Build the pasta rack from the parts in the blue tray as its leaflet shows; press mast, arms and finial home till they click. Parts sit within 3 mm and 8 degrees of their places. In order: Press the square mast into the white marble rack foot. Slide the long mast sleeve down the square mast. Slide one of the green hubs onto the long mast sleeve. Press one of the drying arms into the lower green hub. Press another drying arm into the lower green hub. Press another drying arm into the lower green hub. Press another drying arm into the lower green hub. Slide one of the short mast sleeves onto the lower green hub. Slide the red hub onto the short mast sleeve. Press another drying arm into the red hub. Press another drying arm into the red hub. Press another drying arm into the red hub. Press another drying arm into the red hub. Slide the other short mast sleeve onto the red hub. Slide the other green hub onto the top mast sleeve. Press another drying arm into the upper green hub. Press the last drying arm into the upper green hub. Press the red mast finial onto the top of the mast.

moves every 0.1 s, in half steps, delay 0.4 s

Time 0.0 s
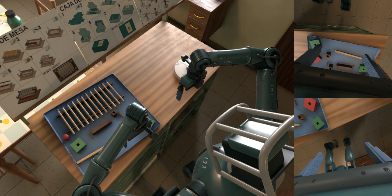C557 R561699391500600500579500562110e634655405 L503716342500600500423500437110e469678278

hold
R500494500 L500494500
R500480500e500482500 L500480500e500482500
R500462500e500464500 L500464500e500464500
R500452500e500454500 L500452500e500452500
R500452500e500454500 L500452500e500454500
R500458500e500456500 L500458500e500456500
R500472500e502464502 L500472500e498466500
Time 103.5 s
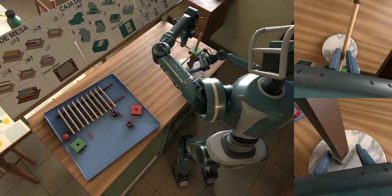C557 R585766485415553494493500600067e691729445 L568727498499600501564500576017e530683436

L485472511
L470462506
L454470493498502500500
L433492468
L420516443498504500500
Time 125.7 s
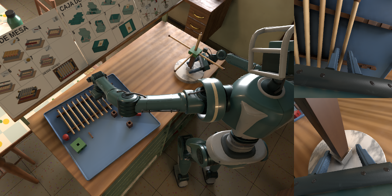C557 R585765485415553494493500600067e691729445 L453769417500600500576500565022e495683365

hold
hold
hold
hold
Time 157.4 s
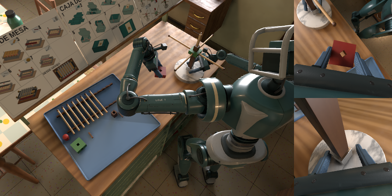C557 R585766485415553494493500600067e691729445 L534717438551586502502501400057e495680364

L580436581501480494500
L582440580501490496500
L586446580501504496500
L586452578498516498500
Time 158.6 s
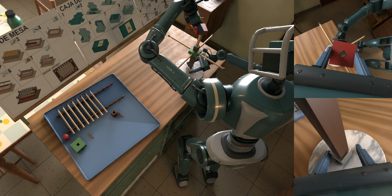C557 R585766485415553494493500600067e691729445 L584682482557582506511500401057e514666420

hold
hold
hold
hold
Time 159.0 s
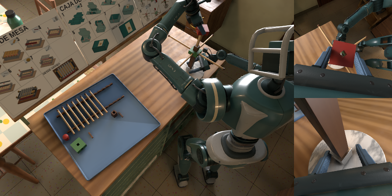C557 R584765485415553494493500600067e691729445 L586685485557582505508500400057e518667424

hold
L497504505
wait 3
L499506506
L499510506
L499512504
L499514504500500498500
L497514505
L497514505
L497514505
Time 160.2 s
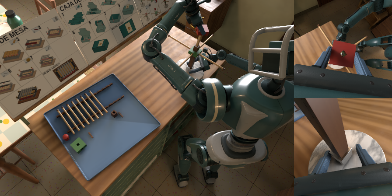C557 R585765485415553494493500600067e691729445 L586686485557582505508500400057e517668424

L499514504
L499514506
L499514506
L497514505
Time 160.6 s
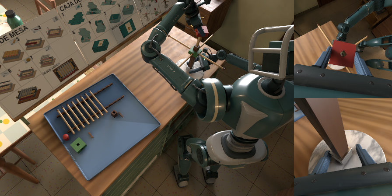C557 R585765485415553494493500600067e691729445 L586688485558582505508501400057e517669424

L497514505
L497512505
hold
hold
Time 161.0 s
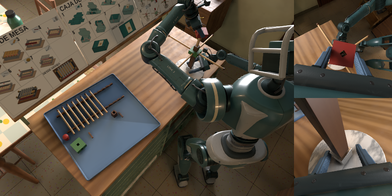C557 R585765485415553494493500600067e691729445 L586691485558582505508501400057e516670424

L499504504
hold
hold
L497520505
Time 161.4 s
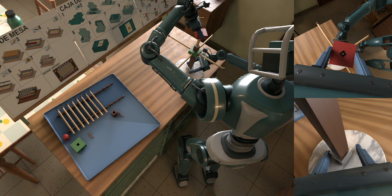C557 R585765485415553494493500600067e691729445 L586692485558582505508501400057e516671423

L497540505
L497564505
L499576506e489528492
L497572504498500500500e491520492
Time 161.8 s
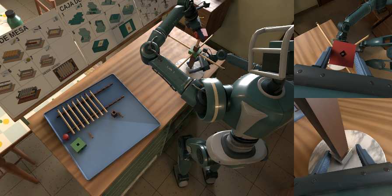C557 R585765485415553494493500600067e691729445 L586692484557582505508501400057e516671423

L497552504e495514495
L499534504e495514495
L499522506
L499512506
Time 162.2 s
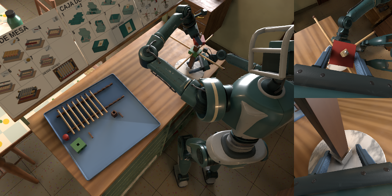C557 R585766485415553494493500600067e691729445 L586705485557582505508500400057e514676422

L497508504
hold
hold
L499504506498500500512
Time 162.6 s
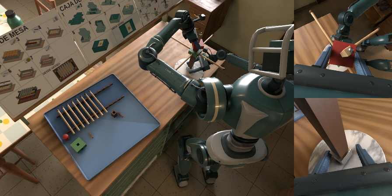C557 R585766485415553494493500600067e691728445 L586711485558582505508500400057e514678422

hold
hold
L497502504
hold
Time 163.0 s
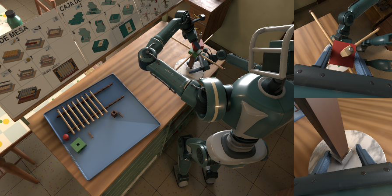C557 R584766485415553494493500600067e691729445 L586711485558582505508500400057e513678422

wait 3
L489490504
L477474504
L461456500500498500500
L448450496500494502500
L435466487499484504500
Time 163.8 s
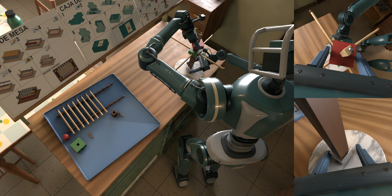C557 R585766485415553494493500600067e691729445 L586711485558582504508500400069e514678422

L423494475498474508460
L408524459496460511460
L398542447495450513460
L393550442493446513462
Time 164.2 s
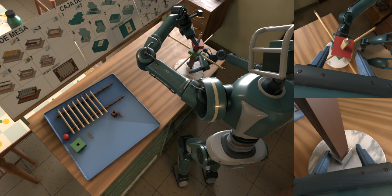C557 R585766485415553494493500600067e691729445 L579703484557582506510500400069e511675419

L390552439491446513500
L390552439489446512500
L390550439489446512500
L390550437487444512500
